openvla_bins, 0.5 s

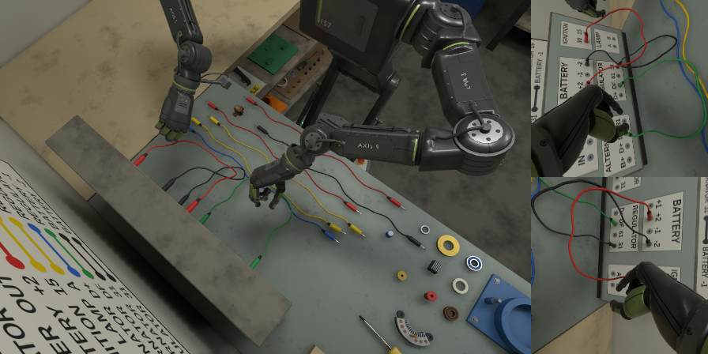R -266 -124 888, -60 34 73, 9 93 -36, 10, tips 15 29 124, 15 64 125, 6 43 74, -10 40 66, -21 39 60. L -1 66 809, -7 87 50, 99 14 -10, 10, tips 15 -29 124, 15 -64 126, 7 -44 74, -10 -40 67, -21 -39 59. Base. Camera 922, -5 -37 -93

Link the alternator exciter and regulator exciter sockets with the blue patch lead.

132 112 165 129 149 185 25 128 128 128 128 128 128 128 128 128 128 128 128 128 128 128 184 152 142 122 101 62 27 128 128 128 128 128 128 128 128 128 128 128 128 128 128 128 128 128 128
